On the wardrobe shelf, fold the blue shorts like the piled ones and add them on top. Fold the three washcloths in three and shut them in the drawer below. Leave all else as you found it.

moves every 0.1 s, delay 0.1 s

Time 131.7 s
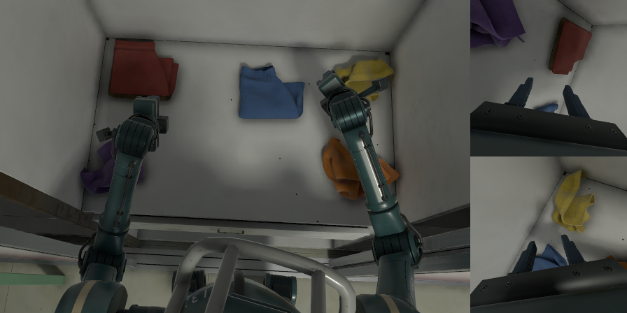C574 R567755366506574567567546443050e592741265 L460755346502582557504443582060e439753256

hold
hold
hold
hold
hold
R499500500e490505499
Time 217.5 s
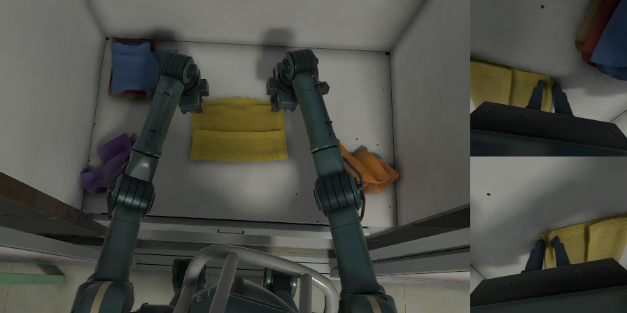C574 R534784364483598498505498400020e561733293 L485785362517599500495501600020e453744292

R501505495 L500503496
R501505496500500500494 L500503496500500500495
R501505496 L499503496
R501505496500500499496 L499504497499500500496
R501505496499500499500 L499504496
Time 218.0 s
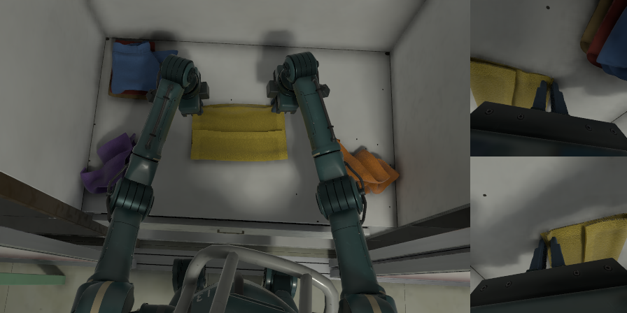C574 R534784363483598498506499400007e563737291 L485785361517599500495501600007e452746291

R501505496 L499504497
L499504497
hold
hold
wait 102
R501500496502500500500 L499498497502500500500
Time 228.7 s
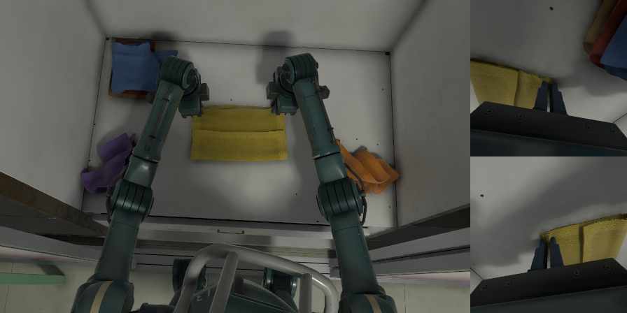C574 R534784362483599498506499400007e563739291 L485785360517598500495501600006e452747290

R501495493504500501500 L500493495504500500500
R501491492505501501500 L500489493505500500500
R502489492505501501500 L500488493505500499500
R501490491505500501500 L500490493505500499500
R501492491506500501500 L501491492506500499500
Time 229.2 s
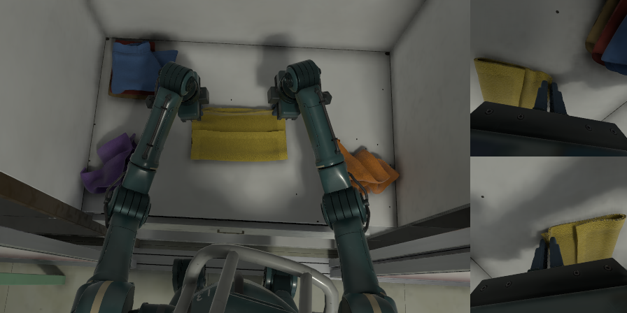C574 R534781359481598505505506400007e567746287 L485781357518598506495494600006e450752287

R501492490507500501500 L501491490507500499500
R501492489508500502500 L501492489508500499500
R501493489509500502500 L500493488509500499500e488514486
R501494488509499502500 L500494488510501499500
R501495488509499502500 L501496487510501499500
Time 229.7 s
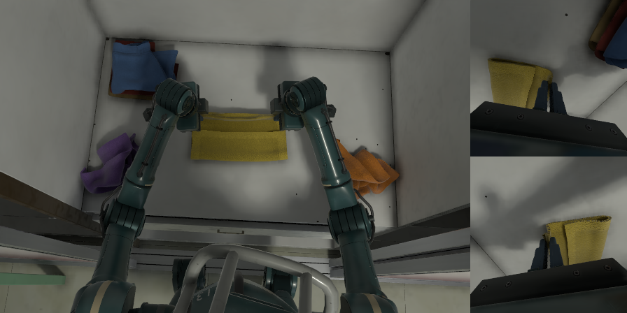C574 R534777353479596518505519402006e573755279 L485777352519596520495481598006e445759281

R501497488510500502500 L501497487509500499500
R501499488510500502500 L501499487509501499500
R500501488510499502500 L501501488510501499500
R501503488510499501500 L501503488510501499500
R501504488510499501500e513514477 L501504488510501499500
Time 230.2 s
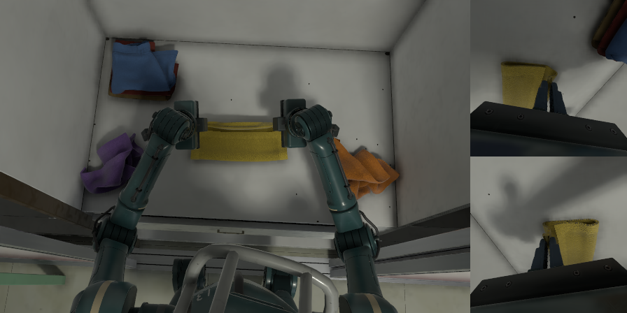C574 R535775346475590534505537407006e578764269 L486775345521591537496463593006e440766271

R501504489510499502500 L500504488510501499500
R501505490510499502500 L500504489510501499500
R501505491509500502500 L501505491509500499500
R500505492508500501500 L500506492508500500500
R501506493507499501500 L500506493508501500500
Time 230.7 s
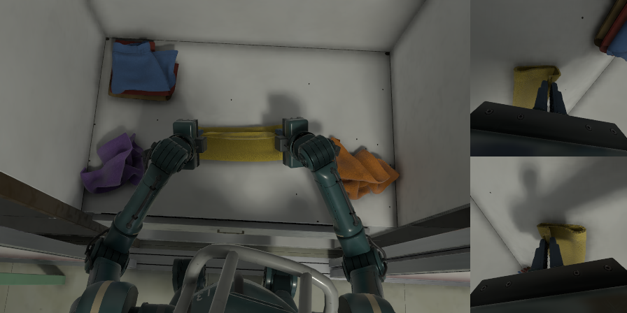C574 R535777340471582549505553415006e583771256 L486777339523582552496448585006e435772259

R501506494507499501500 L500505494507501500500
R501506495507500501500 L501506495507500499500
R500506495507500500500 L500506496507500499500
R500504497 L500504497
hold
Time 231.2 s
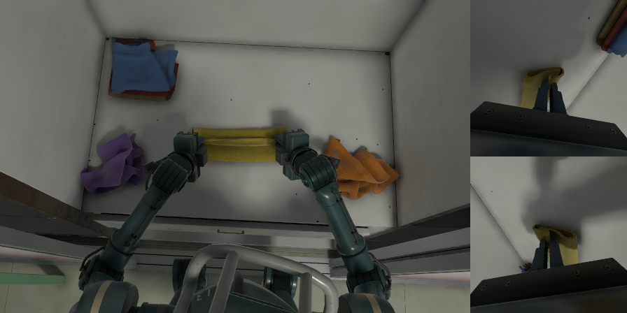C574 R535780337470575559504563423006e586774247 L486780336524575562496437577006e432775250

hold
hold
R500500498496500500503 L500500498496500501503
R500500496492500500511 L500500496492500501511
R501500495490500499500 L500499496490500500500
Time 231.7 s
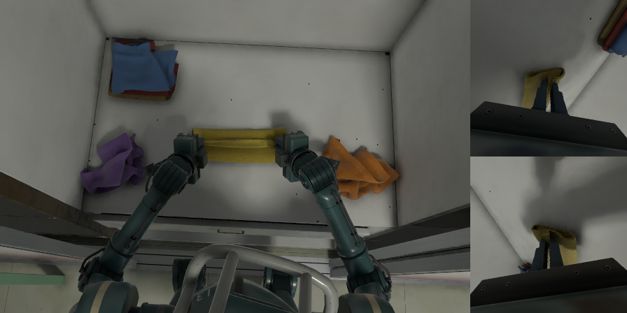C574 R535780336470576557505561421011e586774247 L486781335524576560497439579013e432775250

R500500495490501499510 L500500495490499500509e504496513
R500500496490501499500 L500500495490499500500
R500500495489500499509 L500500495489500500509
R500500495489500498500 L500500496489500500500
R500500495489501498509 L500500496490499501509
